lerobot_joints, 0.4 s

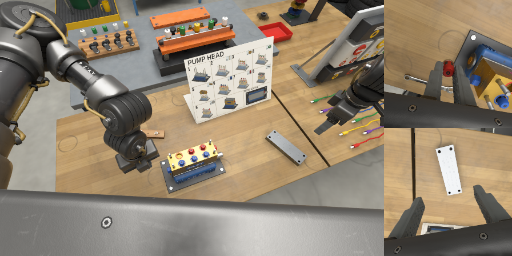R joints 109 59 -122 115 -71 1 100, 441 -417 252, 1 0 -100, -69 72 -1, 76. L joints 87 16 -121 140 -71 -26 63, 299 169 160, 1 0 -100, 53 -85 0, 16. Torso joints 871. Base. Head 3 60. Camera 117 2 750, 50 3 -87, 5 -100 0
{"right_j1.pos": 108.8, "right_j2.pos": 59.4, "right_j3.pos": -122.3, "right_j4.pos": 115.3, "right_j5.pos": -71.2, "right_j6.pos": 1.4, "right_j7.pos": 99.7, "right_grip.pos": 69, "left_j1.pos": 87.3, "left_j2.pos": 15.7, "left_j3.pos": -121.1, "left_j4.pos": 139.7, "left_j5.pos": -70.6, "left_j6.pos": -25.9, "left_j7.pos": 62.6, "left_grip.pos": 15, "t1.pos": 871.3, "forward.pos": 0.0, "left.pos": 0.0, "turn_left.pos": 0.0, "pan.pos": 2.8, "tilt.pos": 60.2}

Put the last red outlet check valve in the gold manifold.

{"right_j1.pos": 108.9, "right_j2.pos": 59.4, "right_j3.pos": -122.3, "right_j4.pos": 115.3, "right_j5.pos": -71.2, "right_j6.pos": 1.5, "right_j7.pos": 99.8, "right_grip.pos": 69, "left_j1.pos": 98.3, "left_j2.pos": 7.7, "left_j3.pos": -111.1, "left_j4.pos": 135.3, "left_j5.pos": -69.9, "left_j6.pos": -8.2, "left_j7.pos": 80.6, "left_grip.pos": 0, "t1.pos": 871.2, "forward.pos": 0.0, "left.pos": 0.0, "turn_left.pos": 0.0, "pan.pos": 2.8, "tilt.pos": 60.2}
